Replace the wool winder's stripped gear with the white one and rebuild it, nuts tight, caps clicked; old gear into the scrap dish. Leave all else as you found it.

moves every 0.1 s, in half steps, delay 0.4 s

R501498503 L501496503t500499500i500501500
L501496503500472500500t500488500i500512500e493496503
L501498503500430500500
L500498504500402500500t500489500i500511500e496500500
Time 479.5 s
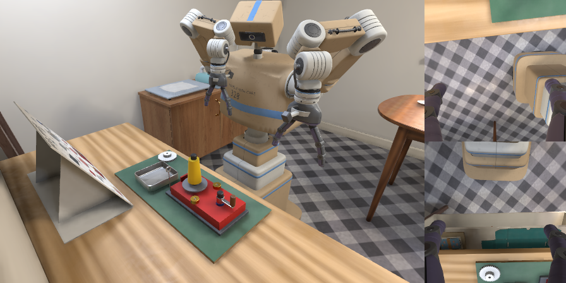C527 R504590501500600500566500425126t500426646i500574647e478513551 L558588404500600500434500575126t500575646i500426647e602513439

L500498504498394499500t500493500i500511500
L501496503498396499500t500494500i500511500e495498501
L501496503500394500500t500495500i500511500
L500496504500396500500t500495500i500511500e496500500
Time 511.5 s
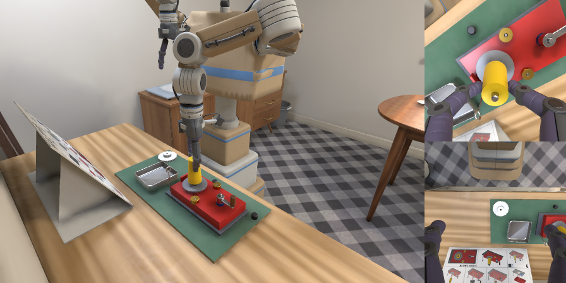C527 R463545478500600500568500427126t500426646i500574647e436473525 L485596402500600500526500403029t500523646i500478647e534503405

hold
hold
L501490503
L501476503e497486505
L501444503e503462511
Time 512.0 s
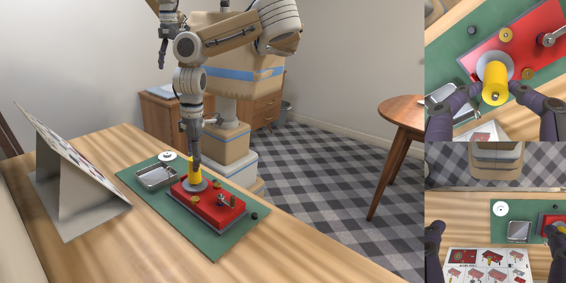C527 R463545478500600500568500427126t500426646i500574647e436473525 L485596402500600500526500403029t500524646i500477647e534503405

L500416504e505452515
L500404504t500493498i500510497
L501408505t500492497i500512496e504448521
L505440522t500491497i500514496e504454521
L512476542t500490497i500516495
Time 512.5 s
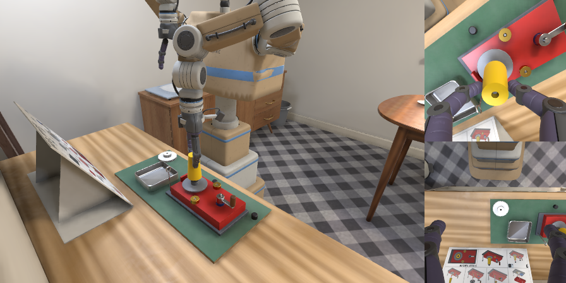C527 R463545478500600500568500427126t500426646i500574647e436474525 L485588402500600500526500403030t500523646i500477647e536496407

L516514561
L520542575t500492497i500513496
L520562575t500494499i500509498
L518572567t500493498i500511497
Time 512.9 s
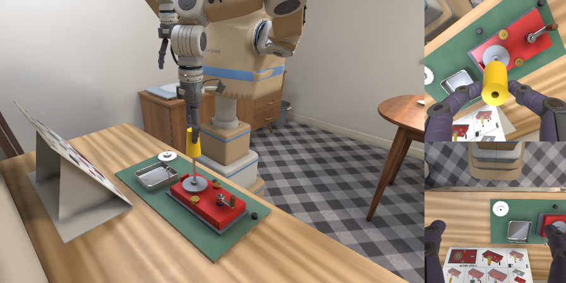C527 R463546478500600500568500427126t500426646i500574647e436474525 L486573405499600500526500403029t500523646i500477647e538487410

L513580555t500492497i500513496
L512586542t500490497i500515495
L508586529t500489497i500516495
L505582519t500488496i500518494
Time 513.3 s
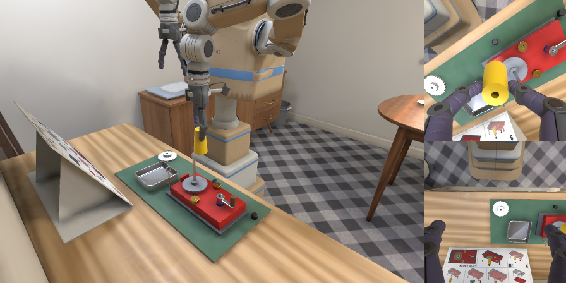C527 R463545478500600500568500427126t500426646i500574647e436474525 L490583420500600500526500403029t500523646i500477647e537493408

L504556509i500519493
L504530505t500488496
L501508503t500490497i500516495
Lt500494498i500511497
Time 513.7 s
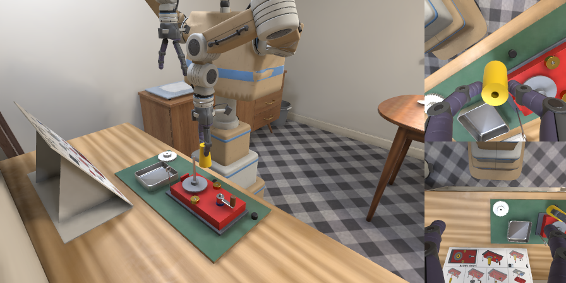C527 R463545478500600500568500427126t500426646i500574647e436474525 L492603428500600500526500403029t500523646i500478647e531506406

L499496502t500495499i500509498
hold
L501500503
L501508503t500494498
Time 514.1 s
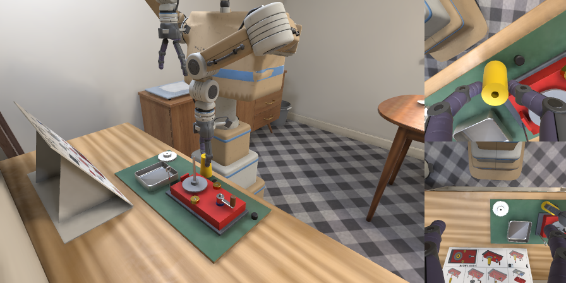C527 R463545478500600500568500427126t500426646i500574647e436474525 L492609428500600500526500403028t500523646i500478647e531509405

L499516502498500499500
L499512502
hold
hold
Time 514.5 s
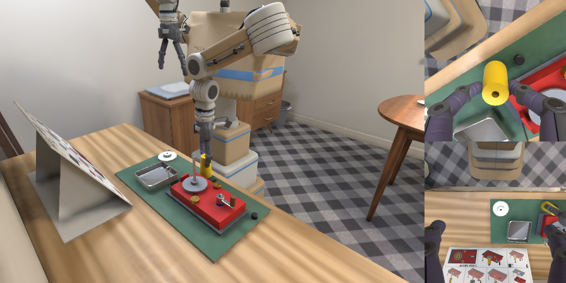C527 R463545478500600500568500427126t500426646i500574647e436474525 L492610428500600500526500403029t500524646i500478647e530510405

Lt500495499i500507498
Lt500498500i500502500
Lt500501500i500499500
Lt500503500i500497500
Lt500505500i500495500
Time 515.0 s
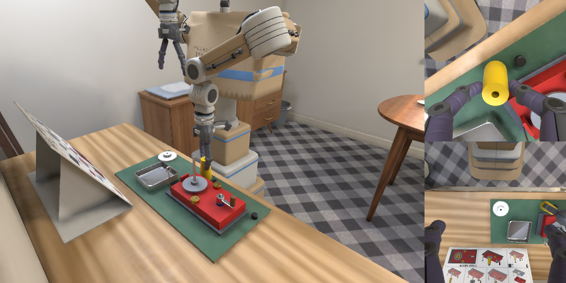C527 R463545478500600500568500427126t500426646i500574647e436474525 L492612428500600500526500403029t500523646i500478647e529511406

Lt500506500i500493500
Lt500503500i500496500
hold
L501492503
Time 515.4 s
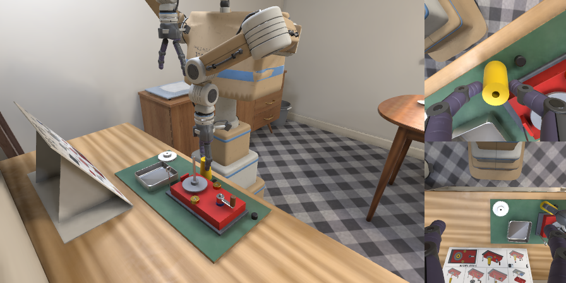C527 R463545478500600500568500427126t500426646i500574647e436474525 L492612428500600500526500403036t500527646i500475647e529511406

L501470503
L499442502
L494424487
L492416471e522444506
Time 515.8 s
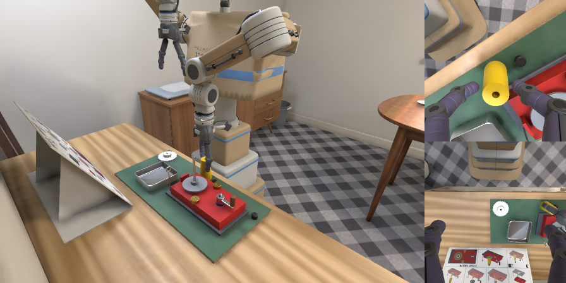C527 R463545478500600500568500427126t500426646i500574647e436474525 L492612428500600500526500403043t500530646i500471647e530511406

L486422454e521448508
L484434439
L481454428
L479478426
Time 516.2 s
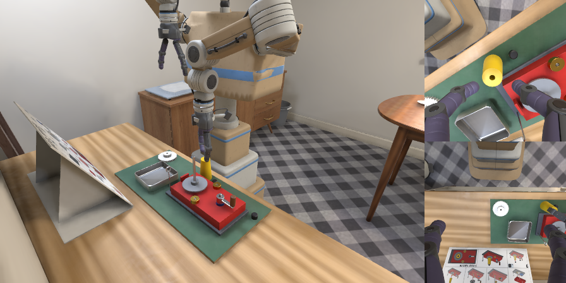C527 R463545478500600500568500427126t500426646i500574647e436474525 L491597424500600500526500403043t500530646i500471647e534501406

L481514439500500500500
L487544457
L495554478
L500548493
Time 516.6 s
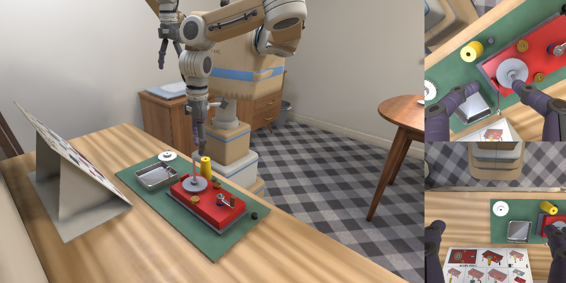C527 R463545478500600500568500427126t500426646i500574647e436474525 L487587409500600500526500403043t500530646i500471647e536496407

L500526500
hold
L500498504
hold
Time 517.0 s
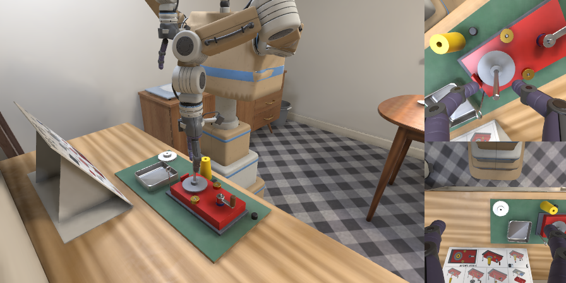C527 R463545478500600500568500427126t500426646i500574647e436474525 L485598402500600501526501403043t500530646i500471647e533503406

L501500503
L501512503
L501524503
L501536505
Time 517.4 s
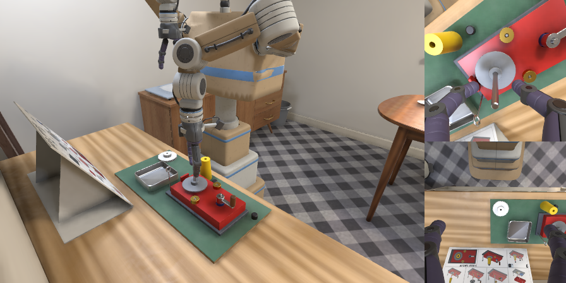C527 R463545478500600500568500427126t500426646i500574647e436474525 L485599402500600500526500403043t500530646i500471647e533504406

L502542504
L501534503
L501520503
L500510504
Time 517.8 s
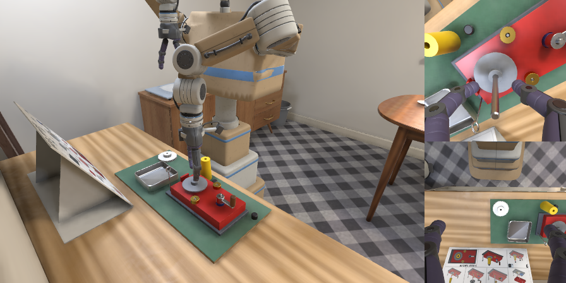C527 R463545478500600500568500427126t500426646i500574647e436474525 L485604403500600500526500403043t500530646i500471647e532507405

hold
hold
Li500500499
Lt500494500i500506500
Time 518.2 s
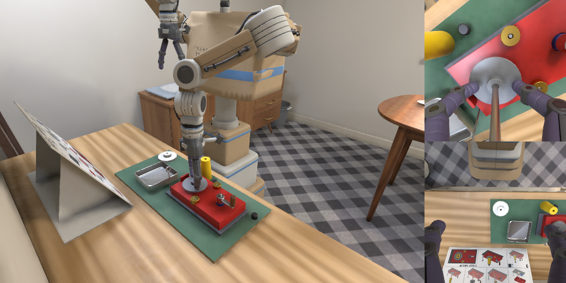C527 R463545478500600500568500427126t500426646i500574647e436474525 L485610403500600500526500403043t500530646i500471647e531511405

hold
Lt500494500i500505500
Lt500494500i500506500
Lt500494500i500506500
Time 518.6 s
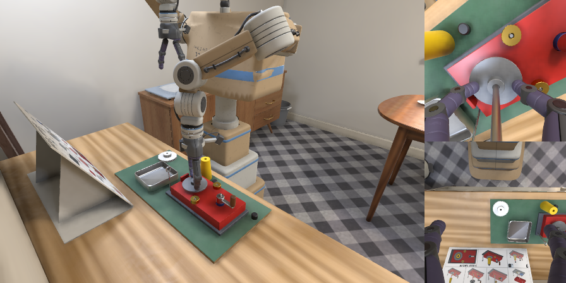C527 R463545478500600500568500427126t500426646i500574647e436474525 L485610403500600500526500403041t500529646i500472647e531511405

Lt500494500
Lt500494500i500506500
Lt500500499i500506500
L501498503t500497499i500504499
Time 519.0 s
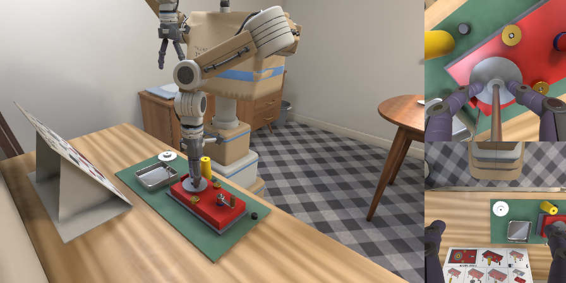C527 R463545478500600500568500427126t500426646i500574647e436474525 L485610403500600500526500403026t500521646i500479647e531511405

Lt500492497i500509496e493498503
Lt500487496i500514494
Lt500487495i500516493
hold
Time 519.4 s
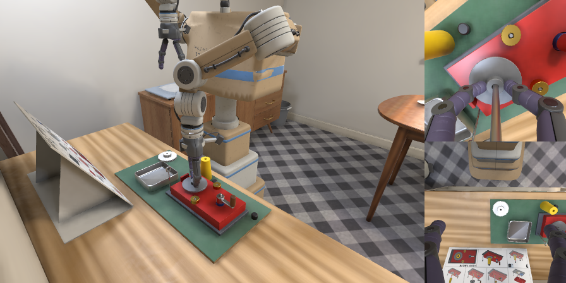C527 R463545478500600500568500427126t500426646i500574647e436474525 L485610403500600500526500403021t500520646i500482647e531511405

Li500517494
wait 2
R489498514e488494512 L501476503
R475498529e476486528 L501450503
R458498547e461478549 L500424504
R443498559e455470566 L500406504
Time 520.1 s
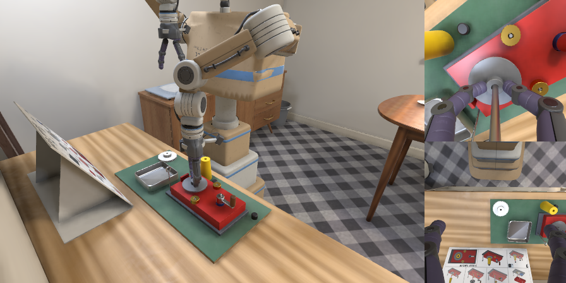C527 R463545478500600500568500427126t500426646i500574647e436474525 L485610402500600500526500403019t500517646i500482647e530510405

R431496571e453470581 L500398504
R428496576e451484580 L500406507
R432498573e450496575 L494432525
R440498564 L488468547
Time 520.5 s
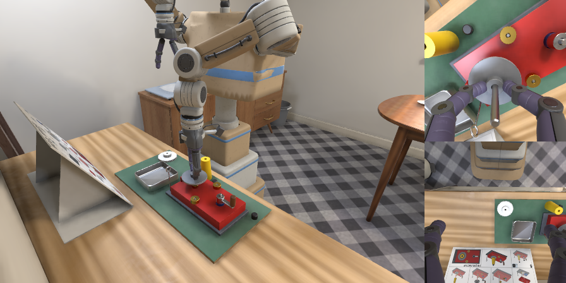C527 R456546485500600500568500427126t500426646i500574647e428469536 L485599402500600500526500403019t500517646i500482647e534501406

R451498550 L482504568
R469498532e487498532 L476534586500502500500
R485498517e500494516 L475552590
L478562587
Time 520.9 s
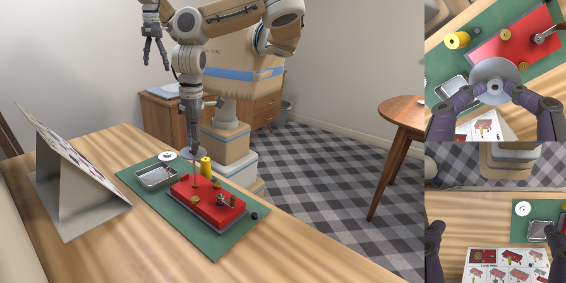C527 R441545500501600499568499427126t500426646i500574647e417467553 L484582406500600500526500403019t500518646i500482647e535493408

L479568581
L482576576
L485584563e444560522
L488590547e455562520
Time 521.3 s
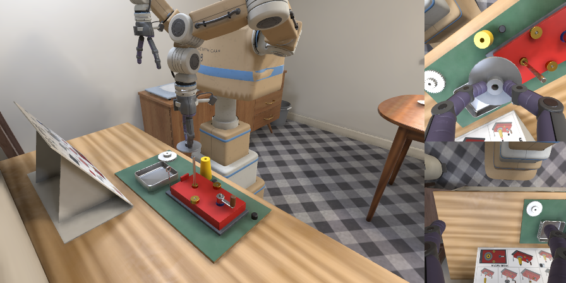C527 R435546506501600500568500427126t500426646i500574647e415466558 L479590423500600499525499403019t500518646i500482647e524499411

L495578523e472556511
Re499500497 L502564508
L502540501
L503524499
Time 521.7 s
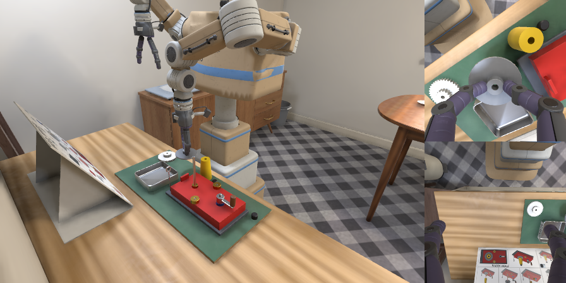C527 R435545506500600500568500427126t500426646i500574647e416466558 L475608438500600500525500403019t500518646i500482647e513511415

L503506499
hold
L502498501
hold
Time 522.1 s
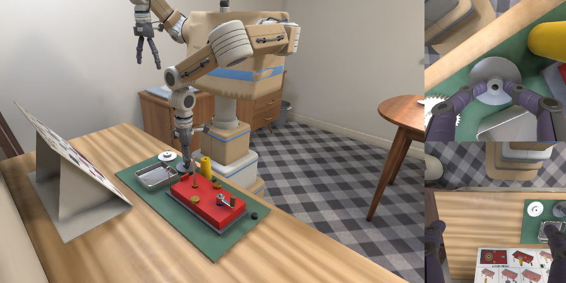C527 R435546506500600500568500427126t500426646i500574647e416466558 L474621440500600500525500403019t500518646i500482647e511520416

hold
hold
R503496502
L503498499
R503496502
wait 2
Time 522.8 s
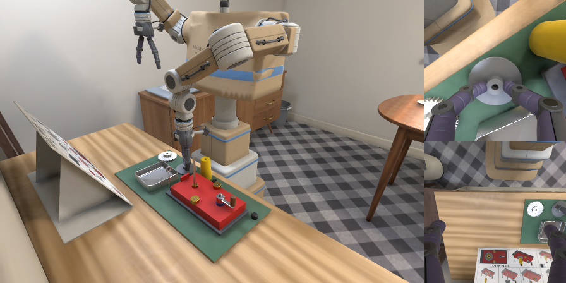C527 R435546506500600500568500427126t500426646i500574647e416466558 L474622440500600500525500403019t500518646i500482647e511520416

Lt500491497i500513495
Lt500497499i500505498
Lt500501500i500499500
Lt500503500i500497500
Lt500505500i500495500
Lt500517500i500483500
Lt500525500i500473500
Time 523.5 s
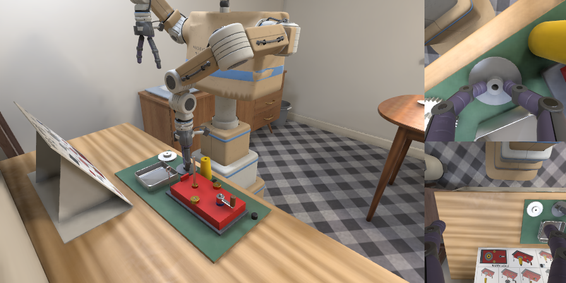C527 R435545506500600500568500427126t500426646i500574647e416466558 L475622440500600500525500403021t500519646i500481647e511520416

Li500474499
Li500479498
Li500492499
L502496501i500501500
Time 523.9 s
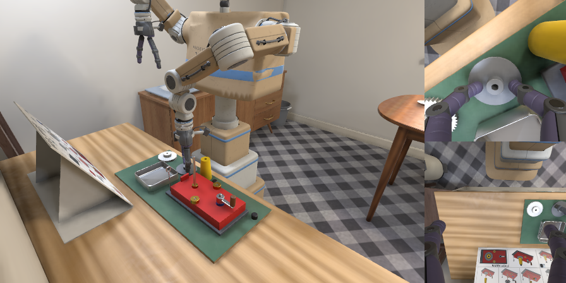C527 R435545506500600500568500427126t500426646i500574647e416466558 L475622440500600500525500403051t500535647i500468647e511520416

L502486501i500504501
L504474498500498500500i500504501
L514458478498494499500
L526446457498488499500
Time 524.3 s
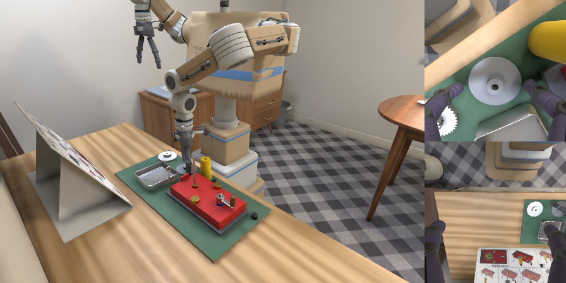C527 R435545506500600500568500427126t500426646i500574647e416466558 L475622440500600500525500403079t500546646i500450646e511520416

L537448438498484499500e550458472
R503498502 L545456422497480498500e558462470
L549462415497478498500e562472472
L550464414497478498500
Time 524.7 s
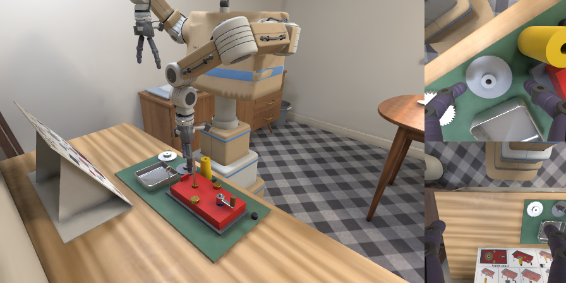C527 R435545506500600500568500427126t500426646i500574647e416466558 L477614435500600499530499405075t500546646i500454647e516514413

L550468414495478497500
L550472414495478497500
L550474414497476498500
L549476412495476497500
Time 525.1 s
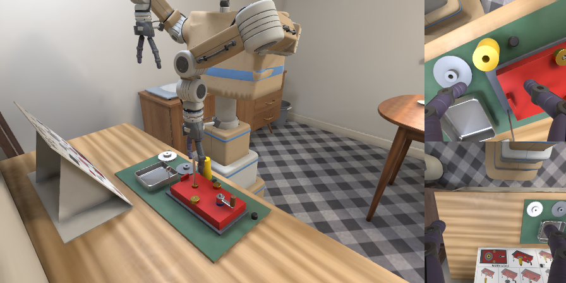C527 R435545506500600500568500427126t500426646i500574647e416466558 L487606417501600497544497410075t500546646i500454647e530507406

L550478414495478497500
L549482415495478497500e525494497
L539490432497482498500e510498499
L528494449497486498500e503502499
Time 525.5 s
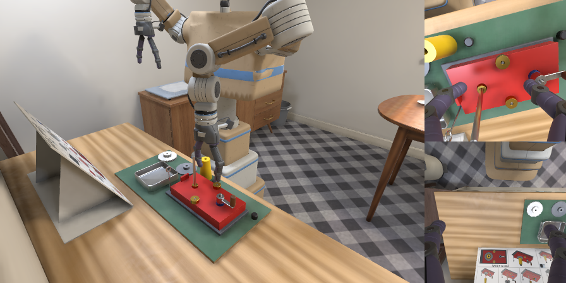C527 R435545506500600500568500427126t500426646i500574647e416466558 L498601397503600495559494420075t500546646i500454647e543505403

L516496474
hold
hold
hold
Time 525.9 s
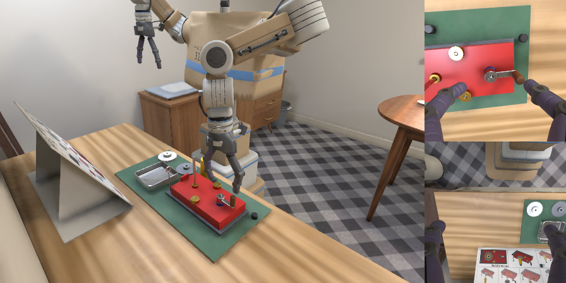C527 R435545506500600500568500427126t500426646i500574647e416466558 L506599381506600494570492429075t500546646i500454647e548504402

hold
hold
L500498504
hold
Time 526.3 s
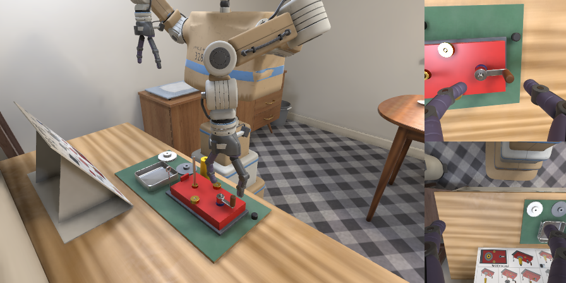C527 R435545506500600500568500427126t500426646i500574647e416466558 L507598380506600493570491429075t500546646i500454647e548504402

L500496504
L500496504
hold
L501500503
L501510503
L501524503499500502500
L501536503e497536493
L501542503
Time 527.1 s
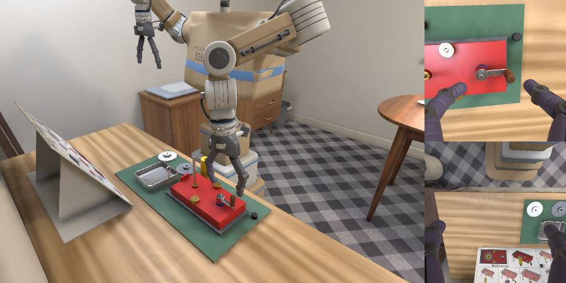C527 R435545506500600500568500427126t500426646i500574647e416466558 L507599380506600493570491429075t500546646i500454647e548504402

L502534501
L501520503499500502500
L500508504
hold
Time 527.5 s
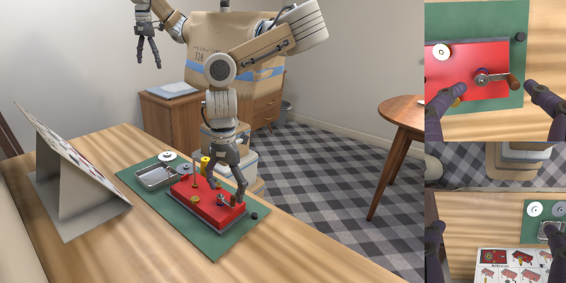C527 R435545506500600500568500427126t500426646i500574647e416466558 L507607380506600493570491429075t500546646i500454647e547510401

hold
hold
Lt500497500i500505500
hold
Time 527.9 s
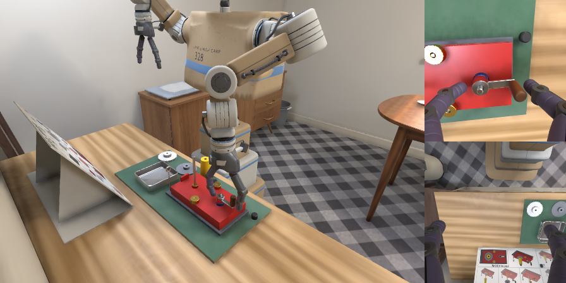C527 R435545506500600500568500427126t500426646i500574647e416466558 L507610380505600493570491429075t500546646i500454647e547512400

Lt500497500i500505500
Lt500496500i500505500
Lt500496500i500505500
Lt500495500i500505500
Lt500495500i500505500
Lt500499500i500502500
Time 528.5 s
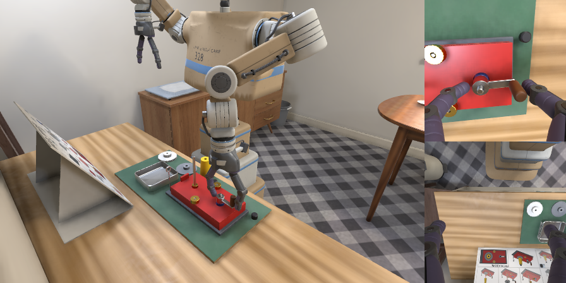C527 R435545506500600500568500427126t500426646i500574647e416466558 L507610380505600493570492429067t500543646i500459647e547512400

Lt500494499i500510498
Lt500488498i500518496
Lt500484497i500523495
hold
Lt500484497i500523495
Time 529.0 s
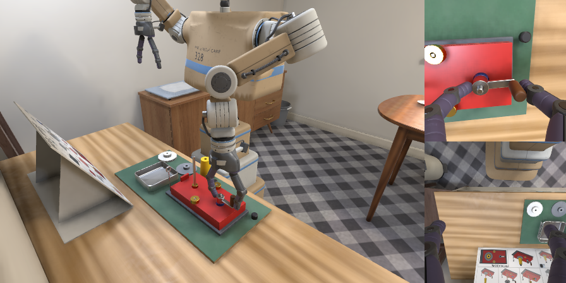C527 R435545506500600500568500427126t500426646i500574647e416466558 L507610380505600493570492429059t500539646i500464647e547512400

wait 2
L501494503
L501486503
L501462503
L501442503500502500500
L503452499503514499500
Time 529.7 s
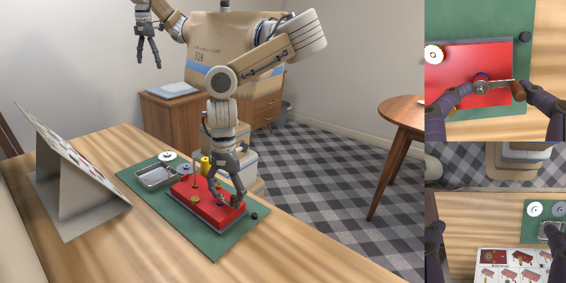C527 R435545506500600500568500427126t500426646i500574647e416466558 L507610380505600493570491429057t500538646i500464646e547512400

L504474493503526499500
L505490491503532499500
L505496491505534499500
L505498491505536499500
